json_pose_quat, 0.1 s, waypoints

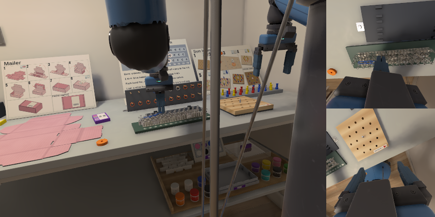R 435 -186 163, 14 0 -99, 0 -100 0, 94. L 420 209 57, 0 0 -100, 5 -100 0, 1. Base. Camera -223 172 250, 96 5 -28, 2 -100 -8
{"right": {"position": [0.435, -0.186, 0.163], "rotation": [0.001, 0.998, 0.002, 0.071], "gripper": 0.094}, "left": {"position": [0.420, 0.209, 0.057], "rotation": [0.001, -1.000, -0.023, 0.000], "gripper": 0.001}, "base": [0.000, 0.000, 0.000]}

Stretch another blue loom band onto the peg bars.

{"right": {"position": [0.435, -0.187, 0.163]}, "left": {"position": [0.415, 0.199, 0.056], "rotation": [0.000, -0.944, 0.329, 0.003], "gripper": 0.005}}
